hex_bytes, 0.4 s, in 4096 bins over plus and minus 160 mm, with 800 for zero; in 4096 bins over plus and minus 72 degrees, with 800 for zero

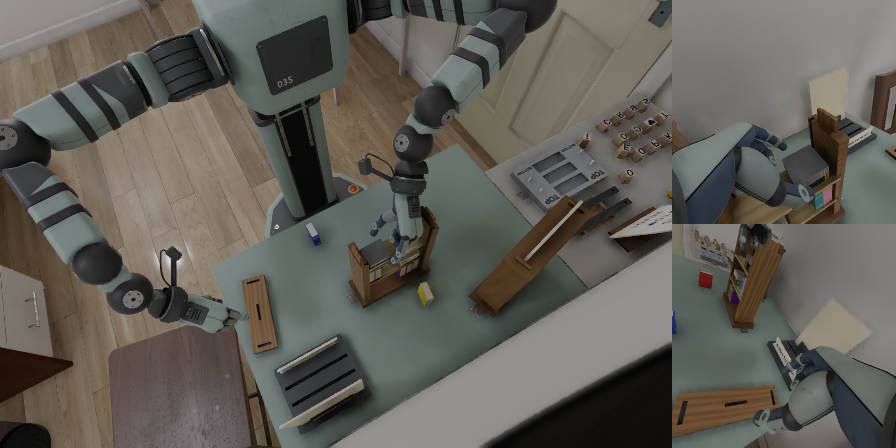R -283 754 201, 15 95 26, 89 -2 -46, 37, tips 13 5 105, 13 73 105, 5 36 62, -9 34 55. L 33 682 299, -51 82 -25, -45 -1 90, 38, tips 13 -5 105, 13 -73 105, 5 -36 62, -8 -34 55. Base. Camera 891, -8 89 46, 100 9 0

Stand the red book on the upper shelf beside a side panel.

BA2A069FD78D7CD83589E8008008008008008008008008008008008007108993F57CB7B8894862800800800800800800800800800800800800800800800
